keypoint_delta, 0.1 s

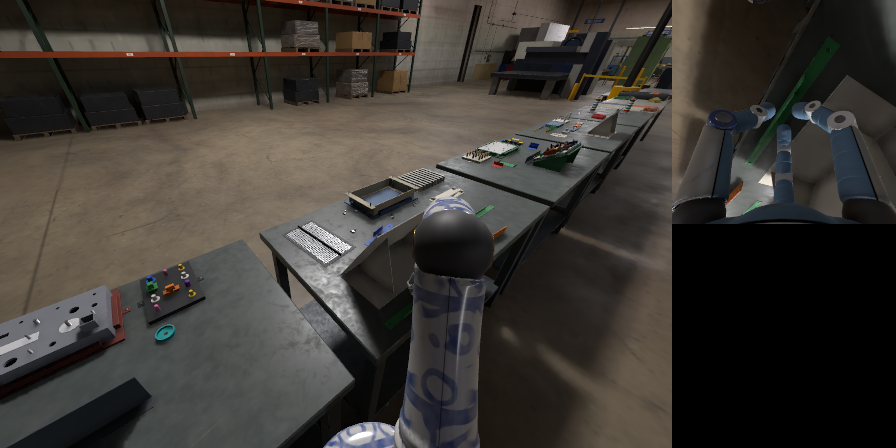R 265 600 523, 0 100 1, -62 -1 79, 23, tips 0 -20 146, 17 10 147, -17 10 147. Base. Head -13 34. Camera 1568, 0 56 83, 100 0 0

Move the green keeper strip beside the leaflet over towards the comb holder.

R503503504504501497498501504t500500500i500500500m500500500
